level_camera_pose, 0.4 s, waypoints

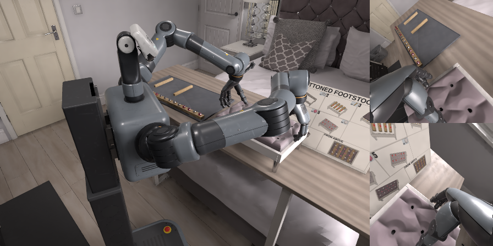R 442 601 845, -30 90 32, 64 44 -63, 94, tips 17 -13 122, 29 102 125, 6 92 126, -18 103 122. L 245 595 1048, 32 90 -30, 62 -44 -65, 92, tips 17 13 122, 29 -104 124, 6 -87 126, -17 -101 122. Base. Camera 767, -1 56 83, 100 2 0
R610650461470590532564544437094t500500500i500500500m500500500r500500500 L561649512532590470562456435092t500500500i500500500m500500500r500500500 B500500500

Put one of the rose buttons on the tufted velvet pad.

R612642460469590532563544437096t500501500i501503498m500513499r500504498 L560640514532590470562456435096t500499500i500498498m500480498r499494499
